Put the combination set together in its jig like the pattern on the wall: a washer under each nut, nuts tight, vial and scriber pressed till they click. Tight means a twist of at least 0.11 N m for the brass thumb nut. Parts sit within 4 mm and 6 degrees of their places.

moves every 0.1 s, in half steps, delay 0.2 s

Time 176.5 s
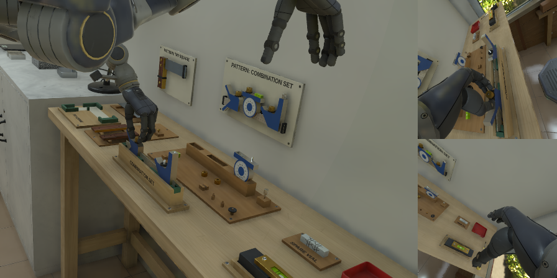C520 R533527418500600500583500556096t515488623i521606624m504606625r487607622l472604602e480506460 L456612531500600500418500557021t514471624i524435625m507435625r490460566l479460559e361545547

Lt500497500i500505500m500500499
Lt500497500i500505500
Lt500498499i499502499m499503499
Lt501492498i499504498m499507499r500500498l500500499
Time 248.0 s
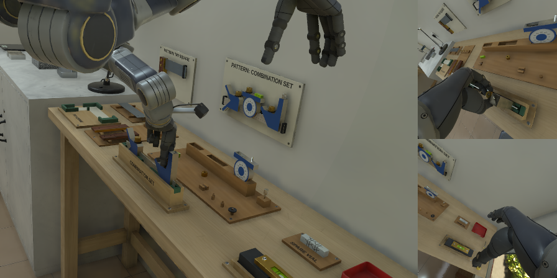C520 R533527418500600500583500556096t515488623i521606624m504606625r487607622l472604602e480505460 L479613497500600500491500400010t515465624i524440625m506440625r490460563l479461556e435555533

L496500501500604500500
L496498501500608500500r500500497l500499498
L496498501500606500500t500492498i500504499m500503499l500499498e425426557
L497500500499606498500t500491497i500505498m500504498r500499498l500499498e428418544
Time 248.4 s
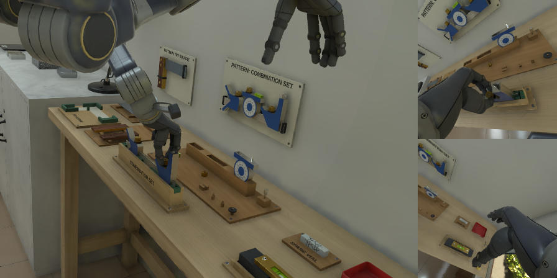C520 R533527418500600500583500556096t515488623i521606624m504606625r487607622l472604602e480505460 L479613497500600500433500425010t515466624i523440625m506441625r490460559l479460554e430542542

L497500500499608498500l500499498
L497498500500598500500t500490497i499506498m500505498e443436522
L498498501499558498500m500504499r499499499
hold
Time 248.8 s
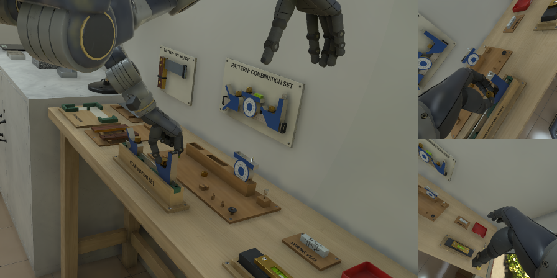C520 R533527418500600500583500556096t515488623i521606624m504606625r487607622l472604602e480505460 L478613497499600501400499495009t516465624i524441625m506441624r491459557l478458551e415525552

L502498499t500492498i499505499r499499499
hold
hold
L499498498500496500500t500495498i499503499m500502499
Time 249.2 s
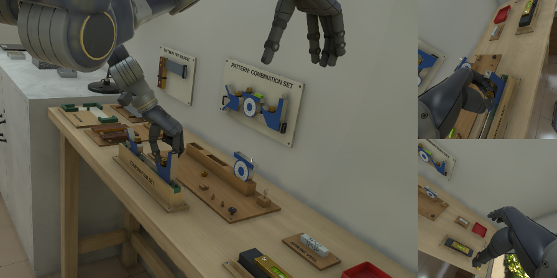C520 R533527418500600500583500556096t515488623i521606624m504606625r487607622l472604602e480505460 L479613497500600500401500512009t516465624i524441625m506441625r490458556l478458551e410521553

L499500498500486500500t500499500i500500499m500500499
L499500498500454500500t500501500i500498500m500499500
L499500498501420502500t500502500i500497500m500497500e521592488
L500498497501402502500e553596469
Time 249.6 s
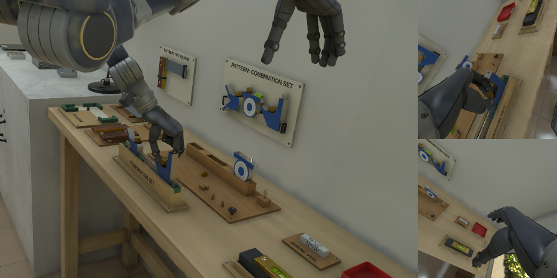C520 R533527418500600500583500556096t515488623i521606624m504606625r487607622l472604602e480505460 L479613498500600500400500503011t515466624i524440625m506440625r490458556l478458551e410523553

L500498497502396499500
L500500497502394499500t501501500e571588444
L500500497501394502500
L499500496501394502500e565566431
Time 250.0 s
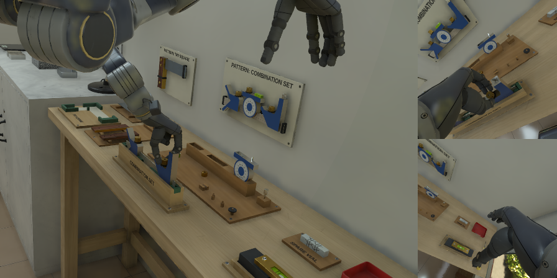C520 R533527418500600500583500556096t515488623i521606624m504606625r487607622l472604602e480505460 L479613497500600499424500435016t515468624i524437625m506438625r490458556l478458551e418543548

L497500497501400502500e567526440
L497500497501434502500e547500463
L499498498t499500500r500500503l500502504
Li500499500m500499500r500501504l500501503
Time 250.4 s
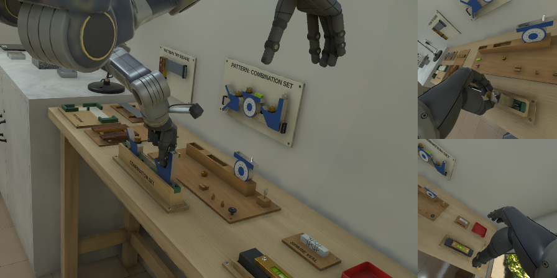C520 R533527418500600500583500556096t515488623i521606624m504606625r487607622l472604602e480505460 L479613497500600500487500401016t516469624i524437625m506438625r490458556l478458551e432555535

Lt499501500r500502507l501502505
Ll501500503
Lr500500504l500500503
Lt500496500i500505500m500504500r500500503l500501503
